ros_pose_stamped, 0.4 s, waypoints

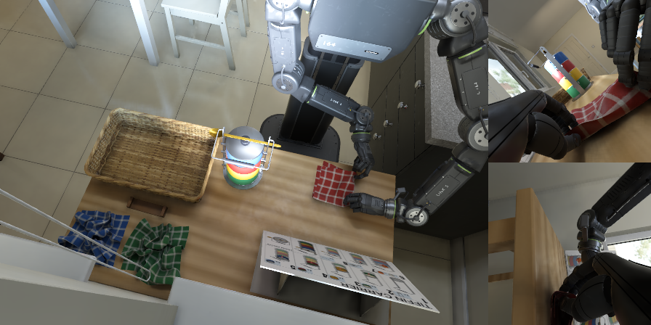R 313 157 23, 66 -25 -71, 65 66 37, 1, tips 13 35 103, 19 48 105, 5 48 104, -9 36 48, -18 35 44. L 420 143 20, -2 -57 -82, 3 82 -58, 1, tips 13 -35 103, 20 -48 105, 5 -48 104, -8 -36 48, -18 -35 43. Base. Camera 842 -171 1069, -42 -5 -91, -22 97 4
right_pose: {position: {x: 0.3134, y: 0.1574, z: 0.0232}, orientation: {x: 0.410, y: 0.829, z: 0.035, w: 0.379}}
right_gripper: {position: 0.0006}
right_thumb: {thumb_x: 0.0130, thumb_y: 0.0345, thumb_z: 0.1030}
right_index: {index_x: 0.0194, index_y: 0.0476, index_z: 0.1047}
right_middle: {middle_x: 0.0054, middle_y: 0.0479, middle_z: 0.1041}
right_ring: {ring_x: -0.0088, ring_y: 0.0358, ring_z: 0.0479}
right_little: {little_x: -0.0183, little_y: 0.0347, little_z: 0.0436}
left_pose: {position: {x: 0.4198, y: 0.1426, z: 0.0203}, orientation: {x: -0.018, y: -0.953, z: 0.302, w: 0.006}}
left_gripper: {position: 0.0009}
left_thumb: {thumb_x: 0.0132, thumb_y: -0.0348, thumb_z: 0.1030}
left_index: {index_x: 0.0197, index_y: -0.0484, index_z: 0.1047}
left_middle: {middle_x: 0.0048, middle_y: -0.0481, middle_z: 0.1044}
left_ring: {ring_x: -0.0084, ring_y: -0.0360, ring_z: 0.0477}
left_little: {little_x: -0.0184, little_y: -0.0350, little_z: 0.0433}
base: {forward: 0.0000, left: 0.0000, turn_left: 0.000}

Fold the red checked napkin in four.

right_pose: {position: {x: 0.3153, y: 0.1589, z: 0.0241}, orientation: {x: 0.410, y: 0.829, z: 0.035, w: 0.379}}
right_gripper: {position: 0.0191}
right_thumb: {thumb_x: 0.0125, thumb_y: 0.0231, thumb_z: 0.1046}
right_index: {index_x: 0.0203, index_y: 0.0553, index_z: 0.1056}
right_middle: {middle_x: 0.0054, middle_y: 0.0558, middle_z: 0.1054}
right_ring: {ring_x: -0.0084, ring_y: 0.0337, ring_z: 0.0539}
right_little: {little_x: -0.0177, little_y: 0.0342, little_z: 0.0476}
left_pose: {position: {x: 0.4201, y: 0.1405, z: 0.0223}, orientation: {x: -0.018, y: -0.953, z: 0.302, w: 0.006}}
left_gripper: {position: 0.0177}
left_thumb: {thumb_x: 0.0126, thumb_y: -0.0251, thumb_z: 0.1047}
left_index: {index_x: 0.0196, index_y: -0.0534, index_z: 0.1057}
left_middle: {middle_x: 0.0053, middle_y: -0.0533, middle_z: 0.1053}
left_ring: {ring_x: -0.0084, ring_y: -0.0341, ring_z: 0.0541}
left_little: {little_x: -0.0174, little_y: -0.0329, little_z: 0.0489}
base: {forward: -0.0001, left: 0.0006, turn_left: 0.000}
